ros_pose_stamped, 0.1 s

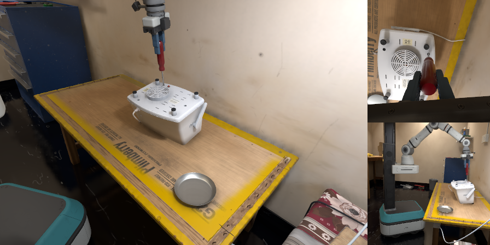R 555 -430 327, 12 -6 -99, 96 -23 13, 25. Base. Camera -262 -711 528, 83 18 -52, 23 -97 4
pose: {position: {x: 0.5546, y: -0.4302, z: 0.3270}, orientation: {x: 0.785, y: 0.616, z: 0.029, w: 0.062}}
gripper: {position: 0.0255}
base: {forward: 0.0000, left: 0.0000, turn_left: 0.000}

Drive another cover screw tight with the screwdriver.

pose: {position: {x: 0.5552, y: -0.4291, z: 0.3267}, orientation: {x: 0.603, y: 0.794, z: 0.013, w: 0.072}}
gripper: {position: 0.0001}
base: {forward: -0.0001, left: 0.0000, turn_left: 0.000}
